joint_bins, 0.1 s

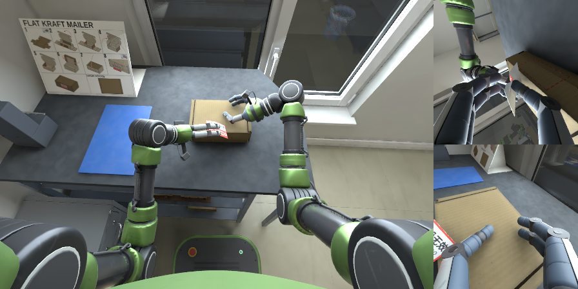R joints 2 19 94 65 -112 27, 618 -52 919, 50 70 -51, 86 -49 17, 40, tips 0 -29 146, 12 28 147, -12 28 146. L joints -7 -3 129 21 -92 -74, 487 10 953, 30 -90 -32, 35 42 -84, 16, tips 0 17 145, 12 -16 147, -12 -16 147. Torso joints 552. Base. Head 0 60. Camera 97 0 1541, 50 0 -87, 0 -100 0

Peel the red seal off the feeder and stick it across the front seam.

128 128 128 128 128 128 107 128 128 128 128 128 128 128 128 128 128 128 127 128 129 128 32 128 128 128 128 128 128 128 128 128 128 128 128 128 128 128
